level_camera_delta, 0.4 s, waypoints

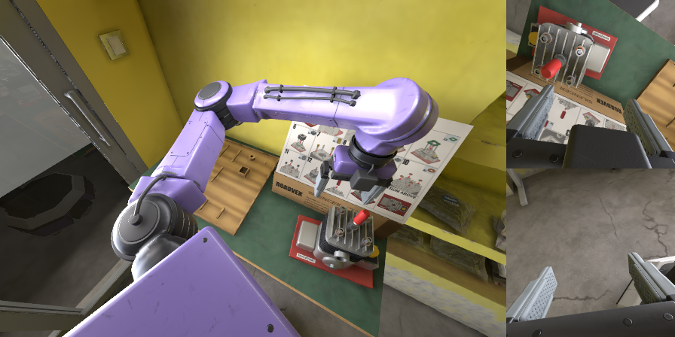R 83 1003 -391, -61 57 -55, -68 0 74, 94. L 201 361 230, 1 100 1, -98 1 19, 94. Base. Head 48 50. Camera 1489, 0 77 64, 100 0 0

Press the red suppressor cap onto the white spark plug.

R500500500 L425488531500500501500 B500500500
